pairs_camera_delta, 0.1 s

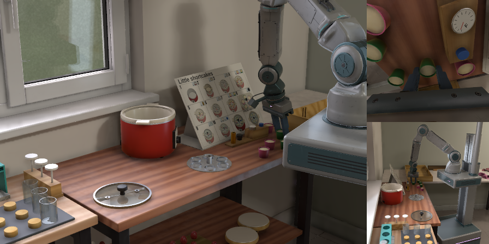R 342 30 1972, 24 87 43, -49 -27 83, 34. Base. Camera 1343, -1 -95 -31

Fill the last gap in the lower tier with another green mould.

position x=+0 y=-3 z=-1 grip=-3
